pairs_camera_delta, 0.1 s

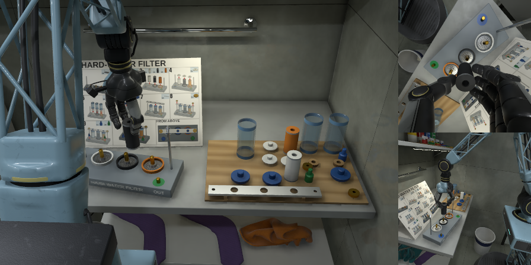R -203 -28 1084, 3 81 59, -54 -49 69, 37, tips 0 -29 176, 30 24 177, 0 31 179, -30 24 177. Base. Camera 780, -3 -81 -58

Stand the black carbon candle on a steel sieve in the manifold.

position x=-20 y=+11 z=-1 grip=-15 thumb thumb_x=+0 thumb_y=+3 thumb_z=-1 index index_x=+0 index_y=+0 index_z=+0 middle middle_x=+0 middle_y=-7 middle_z=-2 ring ring_x=+0 ring_y=+0 ring_z=+0 | base forward=+0 left=+0 turn_left=+0.0
